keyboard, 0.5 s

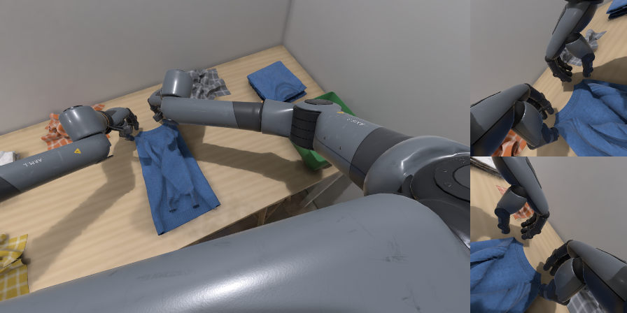R -239 603 467, 1 100 1, -80 0 60, 26, tips 17 25 124, 25 68 124, 6 68 124, -15 69 121. L -346 603 404, 0 100 0, 6 0 -100, 25, tips 17 -26 123, 25 -68 125, 6 -68 124, -14 -68 121. Base. Camera 651, 0 89 46, 100 0 0

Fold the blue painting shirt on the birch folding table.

R> d3 f11 s5 L> d3 f14 s1
